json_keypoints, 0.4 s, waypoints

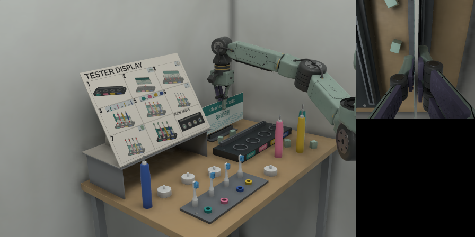R 837 -181 984, 0 -1 -100, 100 0 0, 2. Base. Camera -83 1053 1442, 66 -69 -31, -73 -68 -4
{"arm": {"points": [836.1, -180.2, 1104.0, 825.5, -181.2, 984.0, 847.6, -181.2, 984.1]}, "base": [0.0, 0.0, 0.000]}

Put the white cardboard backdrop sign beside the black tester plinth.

{"arm": {"points": [752.2, -182.0, 1128.1, 742.3, -182.6, 1008.1, 762.5, -182.6, 1008.1]}}
